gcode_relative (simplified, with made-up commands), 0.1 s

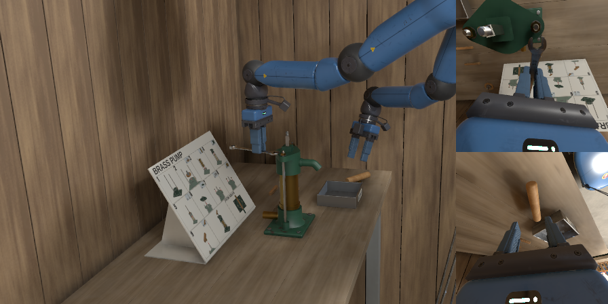R 459 -438 883, 21 31 -92, -82 57 0, 51. L 671 36 1038, 0 0 -100, 24 97 0, 13. Base. Camera 126 1576 1497, 37 -89 -27, -93 -37 -6

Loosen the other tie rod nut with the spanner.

T2 G91 G1 X-1.9 Y0.0 Z0.3 A0.3 B0.0 C0.3 S0.4
